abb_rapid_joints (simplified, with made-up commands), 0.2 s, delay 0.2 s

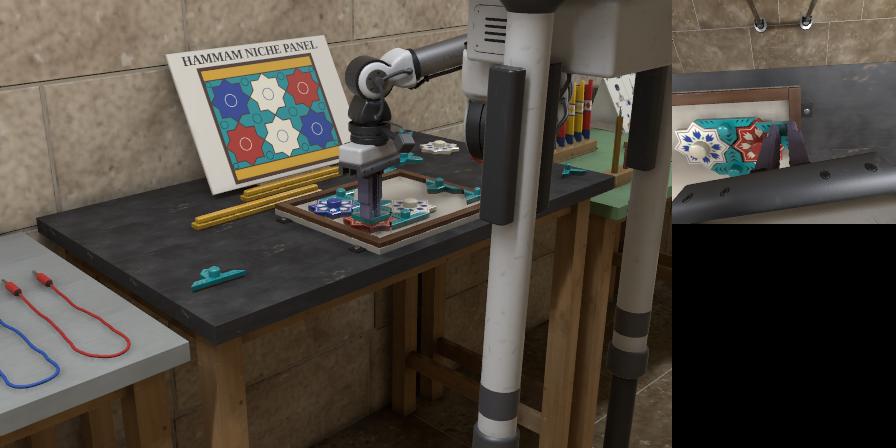R joints 75 105 -90 144 -80 78 57, 529 -12 60, 0 0 -100, -18 98 0, 12. Torso joints 617. Base. Camera -408 869 504, 71 -61 -34, -66 -75 -2
MoveAbsJ [75.0,105.3,-89.7,143.7,-80.3,78.0,57.3], v10, fine, tool0;
g_MoveTo 11.6;
Set_torso [617.5];
Set_base [0.0,0.0,0.0];

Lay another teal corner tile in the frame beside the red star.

MoveAbsJ [74.0,104.1,-93.8,143.9,-84.4,76.4,58.4], v100, fine, tool0;
g_MoveTo 9.8;
